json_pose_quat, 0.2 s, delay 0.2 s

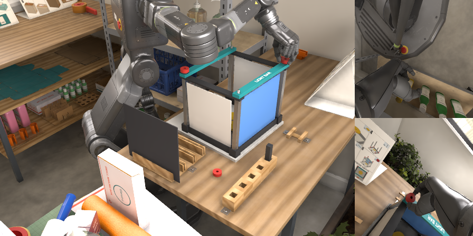R 373 -477 1069, 0 0 -100, 61 -79 0, 10, tips 17 30 124, 15 64 125, 7 45 62, -10 43 56, -22 42 51. L 55 309 389, 14 72 -68, -8 69 72, 27, tips 15 -17 124, 15 -76 126, 7 -44 74, -10 -40 66, -21 -39 59. Base. Camera -322 -1467 1629, 24 79 -56, 95 -32 -5
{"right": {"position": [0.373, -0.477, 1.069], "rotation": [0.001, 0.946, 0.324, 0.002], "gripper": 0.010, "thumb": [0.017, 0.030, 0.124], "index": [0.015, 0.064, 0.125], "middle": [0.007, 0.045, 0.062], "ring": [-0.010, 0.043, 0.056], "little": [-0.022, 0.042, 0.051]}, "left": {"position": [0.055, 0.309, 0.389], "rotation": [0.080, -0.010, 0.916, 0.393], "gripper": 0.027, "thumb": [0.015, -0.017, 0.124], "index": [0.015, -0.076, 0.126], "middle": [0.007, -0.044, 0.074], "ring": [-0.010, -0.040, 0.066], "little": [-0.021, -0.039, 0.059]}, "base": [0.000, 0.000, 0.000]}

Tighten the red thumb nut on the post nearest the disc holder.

{"right": {"position": [0.374, -0.477, 1.069], "gripper": 0.012, "thumb": [0.014, 0.028, 0.124], "index": [0.015, 0.066, 0.125], "middle": [0.007, 0.045, 0.063], "ring": [-0.011, 0.044, 0.055], "little": [-0.022, 0.041, 0.051]}, "left": {"index": [0.015, -0.075, 0.126], "ring": [-0.010, -0.040, 0.065]}}
